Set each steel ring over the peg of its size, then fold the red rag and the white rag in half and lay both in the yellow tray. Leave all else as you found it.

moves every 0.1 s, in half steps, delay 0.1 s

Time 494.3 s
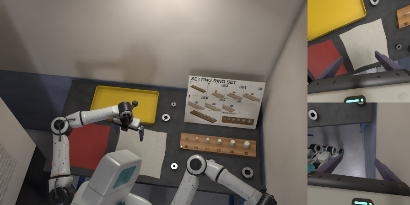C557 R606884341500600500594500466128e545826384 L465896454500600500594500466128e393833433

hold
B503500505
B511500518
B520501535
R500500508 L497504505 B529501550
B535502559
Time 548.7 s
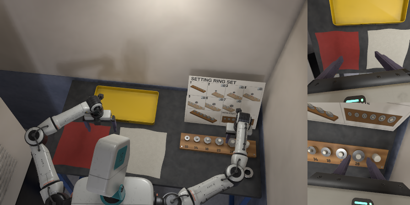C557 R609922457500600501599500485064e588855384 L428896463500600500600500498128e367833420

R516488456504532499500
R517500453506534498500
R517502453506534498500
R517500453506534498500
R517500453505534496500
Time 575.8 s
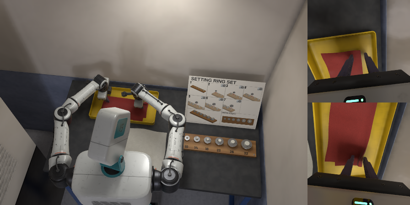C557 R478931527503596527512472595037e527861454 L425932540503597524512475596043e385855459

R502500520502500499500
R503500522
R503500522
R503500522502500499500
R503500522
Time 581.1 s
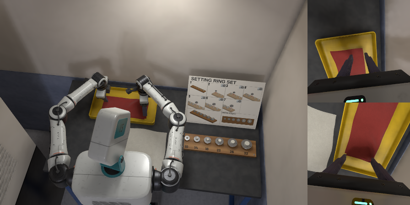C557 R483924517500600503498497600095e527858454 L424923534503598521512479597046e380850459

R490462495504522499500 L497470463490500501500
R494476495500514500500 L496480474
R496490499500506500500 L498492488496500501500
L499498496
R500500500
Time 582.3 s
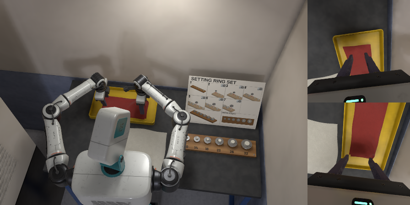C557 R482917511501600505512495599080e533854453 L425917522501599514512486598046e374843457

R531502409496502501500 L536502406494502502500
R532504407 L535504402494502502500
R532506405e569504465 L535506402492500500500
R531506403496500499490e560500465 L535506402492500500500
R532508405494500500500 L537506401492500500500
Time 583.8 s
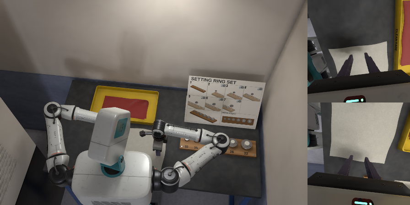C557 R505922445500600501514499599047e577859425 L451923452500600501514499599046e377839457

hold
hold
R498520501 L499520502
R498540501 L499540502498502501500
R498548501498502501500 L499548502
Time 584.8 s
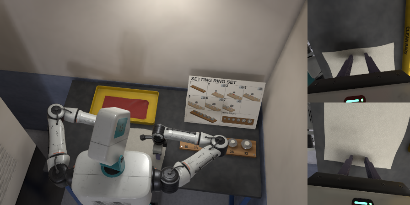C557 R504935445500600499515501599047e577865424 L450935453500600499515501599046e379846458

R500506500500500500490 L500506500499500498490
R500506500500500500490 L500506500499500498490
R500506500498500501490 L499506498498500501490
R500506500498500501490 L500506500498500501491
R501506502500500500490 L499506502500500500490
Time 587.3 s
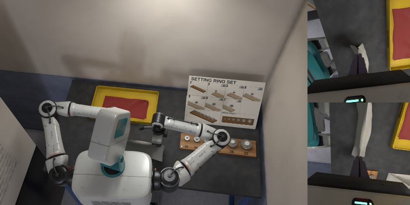C557 R504903445500600500515500599003e576852427 L450903453500600500515500599002e375831454

R471438549504498499500e466452533 L470440547506500500500
R456466568506498498500e455448539 L457466565508498500500
R449488580510500499500 L448488578508498500500
R448498585512500498500 L448498583508498500500
R448502585511498501500 L447500581510498499500
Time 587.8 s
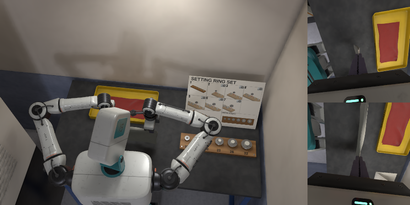C557 R494892461501600505514495599003e565840437 L440892469501600505514495599002e367827450

R448502585511498501500 L447502581510500499500e466506485
R446502585512498498500 L447502581510500499500
R448502585512498498500 L449500580512498498500
R451502580512500498500 L452500575510498499500
R462502562510500499500 L461500558508498500500
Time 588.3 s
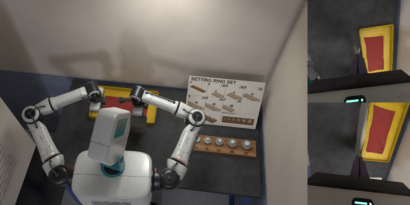C557 R479892484502599513512487598003e548839447 L425892491503599514513486598002e358830447

R473502544e473492508 L472500540506498500500
R488502522504500501500e487496504 L487498521504500501500
R496500507e498500501 L498498507
hold
hold
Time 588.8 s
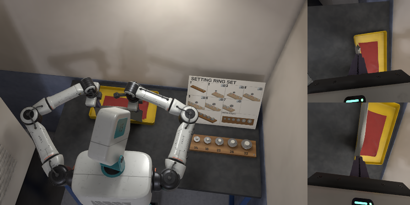C557 R474892492502598517512483598003e540838450 L420892499502598518512482598002e356832446

hold
hold
hold
L501500498
hold
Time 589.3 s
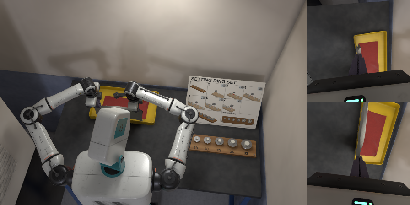C557 R474892492502598517512482598003e540838450 L420892499502598518512482598002e356832446

hold
hold
hold
hold
R503516516502500501500 L501516516502500499500
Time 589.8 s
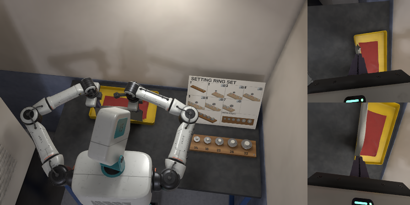C557 R474892492502598517512483598003e540838450 L420892499502598518512482598002e356832446

R504532534504500501500 L504532534504500499500
R506546548504500499500 L506546546504500501500
R507552552506498498500 L507550552506500500500
R506552555506498500500 L506552555506500500500
R506550555506500500500 L508552554506500498500
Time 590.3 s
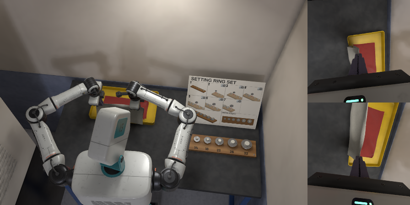C557 R475903503503598520512479597003e538843451 L421903510502598521512479597002e359836449

R508552554508500500500 L509552556508500498500
R508552554508500500500 L507552557508500500500
R506552555506500500500 L506550555508500500500
R506552555506500500500 L508550554
R505550553508500500500 L507550552506500498500
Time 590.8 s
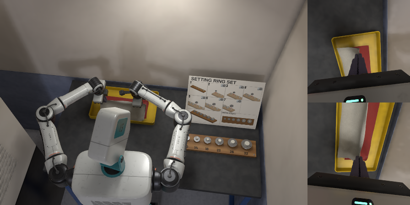C557 R477916517503597525512475596003e534851453 L423916523503597525512475596002e367844454

R507546550e476520503 L507546550508500498500
R504536543504500499500e475512501 L504536543
R504526534504500499500 L504528534504500501500
R504522528 L505522530
R504520526502500499520 L504518526502500499520
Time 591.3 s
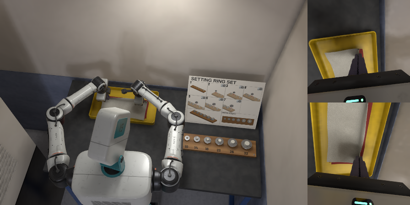C557 R479928530504596528512471595003e526857454 L425928537504596529512471595002e376852458

R501512516 L503510516
L500502506
hold
hold
hold
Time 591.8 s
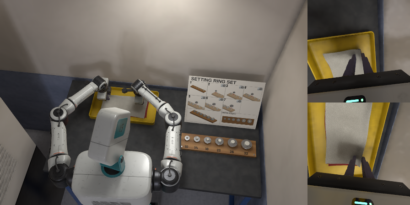C557 R479930533504596529512471595023e522859455 L425930540504596529512470595022e380854459

L500500500
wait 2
R499478498500500500506 L499478498500500500506
R500456492500500500521 L498456492498500501521
R501438470496500501500 L493438471496500501500
R502436445492500502523 L486436446492500502537
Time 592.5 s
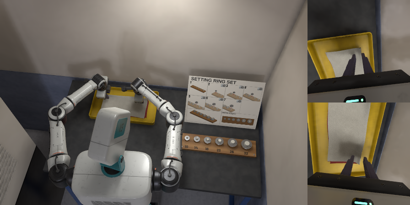C557 R479924531504596529512471595044e524856455 L425923538504596529512471595034e379852458

R502446422488500502500e550466491 L477446425488500502500e446454481
R503462405484500501515e551474489 L472462408484500501514e441464476
R502468397482500501500e550482485 L470470400482500501500
R502470397482500503515e544486487 L472472400482500503516
R504470396482500501500e540486486 L472470400482500503500
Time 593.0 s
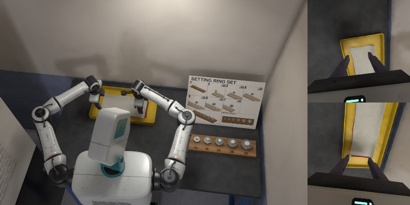C557 R480911508502598518512482598085e538849452 L418911515502598517512482598084e364842452

R504470396482500501514 L471468402482500501513
R501472399482500501500 L471472404482500501500
R501474408482500501506 L473474412484500503506
R503480426486500502500 L479480431486500502500
R501486449490500501500 L486486452490500501500
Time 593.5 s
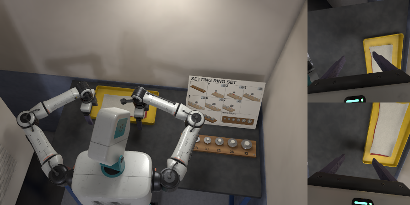C557 R481903483500600505512495599111e548846448 L411903492501600505513495599110e350837444

R501494475 L492494475
L498500492496500501500
hold
hold
L500500500
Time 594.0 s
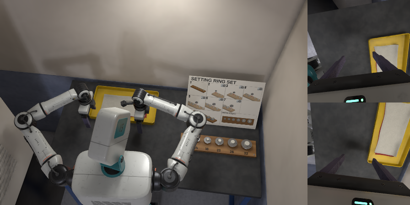C557 R481901477500600500512500599111e549846447 L409901485500600500513500599110e348837442

hold
hold
hold
hold
hold
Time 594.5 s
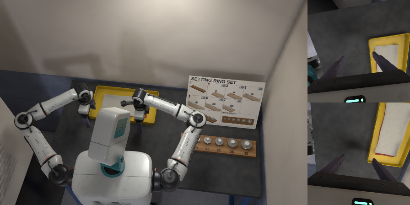C557 R481901477500600500512500599111e549846447 L409901485500600500513500599110e348837442

hold
hold
hold
hold
hold
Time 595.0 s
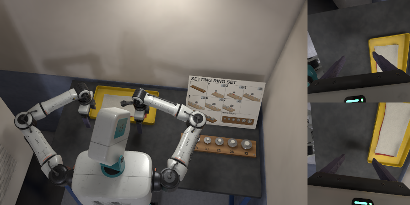C557 R481901477500600500512500599111e549846447 L409901485500600500513500599110e348837442

done
